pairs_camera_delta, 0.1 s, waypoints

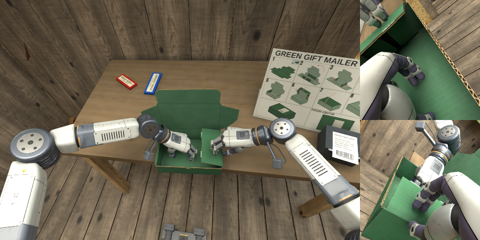R 150 119 698, -34 52 78, -93 -30 -21, 21, tips 15 29 123, 23 63 124, 6 66 124, -10 40 65, -21 39 59. L 10 151 785, 10 60 79, -99 -3 15, 52, tips 14 -13 123, 23 -82 125, 6 -78 125, -10 -41 63, -21 -39 57. Base. Camera 1533, -10 -60 -80

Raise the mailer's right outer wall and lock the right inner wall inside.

R: position x=-3 y=+4 z=+12 rotation rx=-0.2 ry=-0.6 rz=+0.4 grip=+10 thumb thumb_x=+0 thumb_y=-5 thumb_z=+1 index index_x=+1 index_y=+7 index_z=+2 middle middle_x=+0 middle_y=+4 middle_z=+1 ring ring_x=+0 ring_y=+0 ring_z=+0 little little_x=+0 little_y=+0 little_z=+0 | L: position x=-2 y=+12 z=+13 rotation rx=-0.4 ry=-0.2 rz=+0.5 grip=-2 thumb thumb_x=+1 thumb_y=-1 thumb_z=+0 index index_x=+1 index_y=+2 index_z=+0 middle middle_x=+0 middle_y=-1 middle_z=+1 ring ring_x=+0 ring_y=+0 ring_z=+0 little little_x=+0 little_y=+0 little_z=-1 | base forward=+0 left=+0 turn_left=+0.0
